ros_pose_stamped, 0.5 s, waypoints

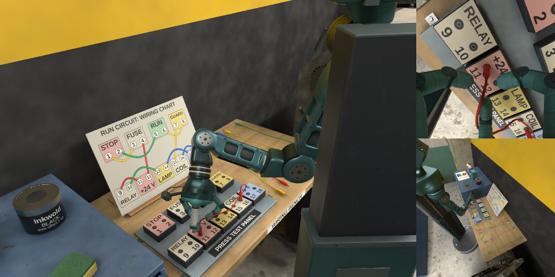R 43 369 93, 0 3 -100, 98 -19 0, 33, tips 0 -26 137, 21 12 136, -21 12 136. Base. Camera -655 310 757, 87 3 -48, 1 -100 -4
pose: {position: {x: 0.0435, y: 0.3693, z: 0.0932}, orientation: {x: -0.773, y: -0.635, z: -0.010, w: 0.010}}
gripper: {position: 0.0332}
thumb: {thumb_x: 0.0000, thumb_y: -0.0258, thumb_z: 0.1367}
index: {index_x: 0.0213, index_y: 0.0123, index_z: 0.1359}
middle: {middle_x: -0.0210, middle_y: 0.0121, middle_z: 0.1357}
base: {forward: 0.0000, left: 0.0000, turn_left: 0.000}

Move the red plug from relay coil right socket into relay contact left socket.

pose: {position: {x: 0.1042, y: 0.3181, z: 0.1635}, orientation: {x: -0.925, y: -0.380, z: -0.006, w: 0.004}}
gripper: {position: 0.0348}
thumb: {thumb_x: 0.0000, thumb_y: -0.0263, thumb_z: 0.1370}
index: {index_x: 0.0218, index_y: 0.0133, index_z: 0.1364}
middle: {middle_x: -0.0233, middle_y: 0.0133, middle_z: 0.1358}
base: {forward: -0.0002, left: 0.0000, turn_left: 0.000}
